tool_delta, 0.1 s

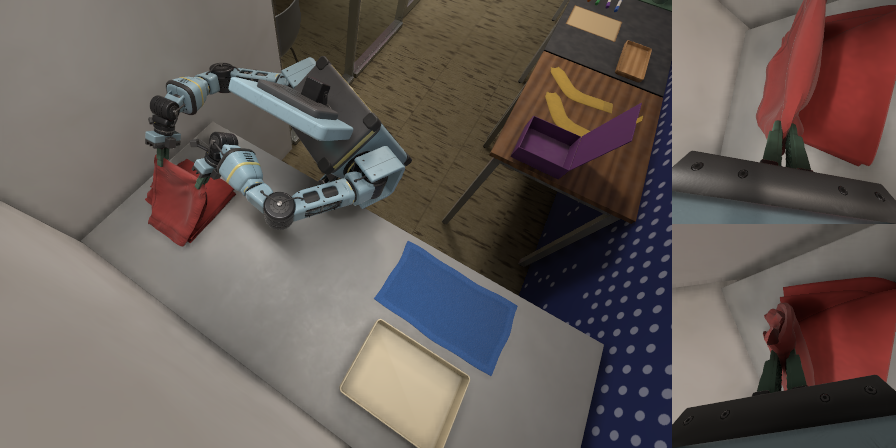R -628 979 708, -28 79 -55, 42 62 67, 8. L -465 970 606, -58 74 -33, 42 63 66, 7. Base. Camera 1907, 3 90 43, 100 -4 0

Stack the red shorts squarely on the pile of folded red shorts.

R499520495495501501498 L501519496495500499498 B500500500
